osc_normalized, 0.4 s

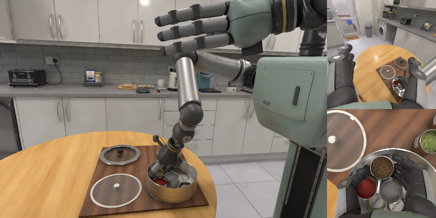R 527 -126 805, 30 -35 -89, -75 -66 0, 56, tips 0 -37 145, 23 33 147, 0 37 147, -23 33 146. L 538 158 1287, 77 -60 -23, -61 -79 0, 126, tips 0 76 145, 23 -74 147, 0 -74 147, -23 -74 147. Base. Camera 650 519 1249, -20 -94 -26, -98 20 3

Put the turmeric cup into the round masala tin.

[-0.004, -0.007, 0.165, 0.000, 0.000, 0.000, 0.05, 0.000, -0.014, 0.000, 0.000, 0.023, 0.000, 0.000, 0.000, 0.000, 0.000, 0.018, 0.000, 0.000, 0.000, 0.000, 0.000, 0.000, 0.000, -1.00, 0.000, 0.000, 0.000, 0.000, 0.000, 0.000, 0.000, 0.000, 0.000, 0.000, 0.000, 0.000, 0.000, 0.000, 0.000]
